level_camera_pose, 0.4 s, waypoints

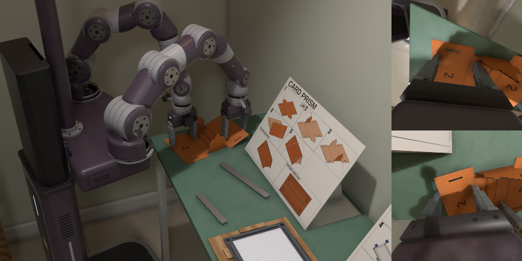R 133 1024 1486, -4 100 -2, -86 -4 -52, 71. L -52 1044 1468, 0 100 0, 85 0 52, 79. Base. Camera 1058, 0 57 82, 100 1 0
R533756622496600498414496448071 L487761617500600500585500552079 B500500500

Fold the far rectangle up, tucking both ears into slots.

R528748618496600497414495448070 L487763617500600500585501552080
